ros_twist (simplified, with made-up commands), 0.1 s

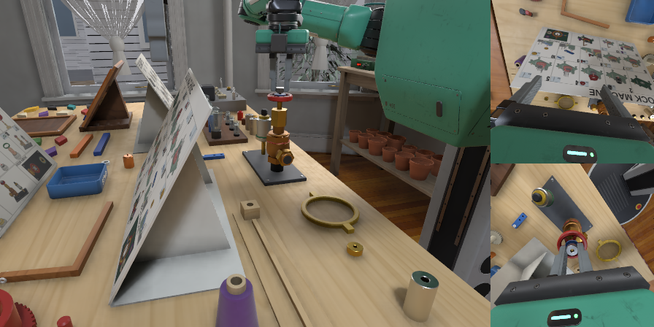R 381 -128 225, 0 0 -100, -88 47 0, 19. L 632 92 320, 0 0 -100, 0 -100 0, 110. Base. Camera 607 578 344, -18 -90 -40, -98 20 0

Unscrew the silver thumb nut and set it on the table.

right_twist: {linear: {x: 0.000, y: 0.000, z: 0.000}, angular: {x: 0.00, y: 0.00, z: 2.23}}
right_gripper: {position: 0.000}
left_twist: {linear: {x: 0.000, y: 0.000, z: 0.000}, angular: {x: 0.00, y: 0.00, z: 0.00}}
left_gripper: {position: 0.110}
cmd_vel: {linear: {x: 0.000, y: 0.000}, angular: {z: 0.00}}
